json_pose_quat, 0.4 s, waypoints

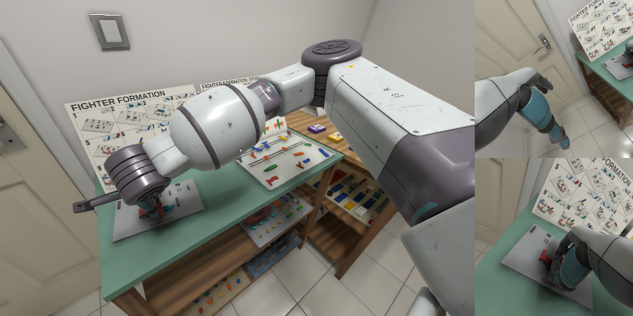R 661 -33 19, 0 0 -100, 99 -15 0, 0, tips 24 50 132, 28 66 134, 9 54 80. L 541 346 243, 0 0 -100, -100 0 0, 119, tips 22 14 152, 30 -130 154, 6 -130 154. Base. Head -34 36. Camera 251 -48 448, 68 -45 -58, -55 -83 0
{"right": {"position": [0.661, -0.033, 0.019], "rotation": [0.002, -0.758, -0.652, 0.001], "gripper": 0.000, "thumb": [0.024, 0.050, 0.132], "index": [0.028, 0.066, 0.134], "middle": [0.009, 0.054, 0.080]}, "left": {"position": [0.541, 0.346, 0.243], "rotation": [0.001, 0.707, -0.707, 0.000], "gripper": 0.119, "thumb": [0.022, 0.014, 0.152], "index": [0.030, -0.130, 0.154], "middle": [0.006, -0.130, 0.154]}, "base": [0.000, 0.000, 0.000], "head": [-0.587, 0.623]}

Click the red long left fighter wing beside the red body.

{"right": {"position": [0.659, -0.044, 0.049], "rotation": [0.003, -0.758, -0.652, -0.002], "thumb": [0.024, 0.045, 0.133], "index": [0.027, 0.072, 0.135], "middle": [0.009, 0.054, 0.090]}, "left": {"position": [0.542, 0.345, 0.244]}, "head": [-0.585, 0.624]}
